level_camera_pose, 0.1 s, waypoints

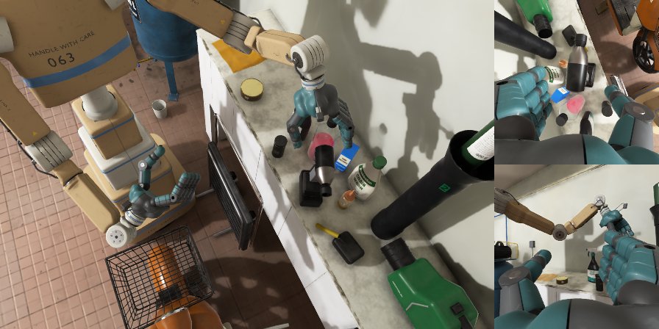R -164 1000 489, 60 -47 65, 75 5 -66, 103, tips 0 -66 180, 43 63 184, 14 63 184, -14 63 184, -43 63 184. L 269 919 561, 29 89 -35, -96 28 -8, 114, tips 0 71 181, 43 -69 184, 14 -69 184, -14 -69 184, -43 -69 184. Camera 1243, 5 89 45, 100 -6 0
R459750372560453565575505434103t500500500i500500500m500500500r500500500l500500500 L567730390529589465404528492114t500500500i500500500m500500500r500500500l500500500

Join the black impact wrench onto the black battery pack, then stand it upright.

done
